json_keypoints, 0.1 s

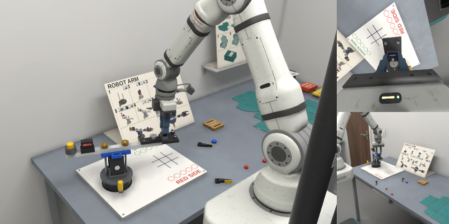R 525 32 224, 1 1 -100, -92 40 -1, 29. Base. Camera -296 705 827, 68 -57 -45, -63 -77 2
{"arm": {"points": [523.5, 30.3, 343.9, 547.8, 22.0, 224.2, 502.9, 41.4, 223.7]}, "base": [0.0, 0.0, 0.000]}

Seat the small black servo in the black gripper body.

{"arm": {"points": [523.6, 30.5, 334.3, 534.5, 27.9, 214.4, 516.2, 35.8, 214.2]}, "base": [-0.1, 0.0, 0.000]}
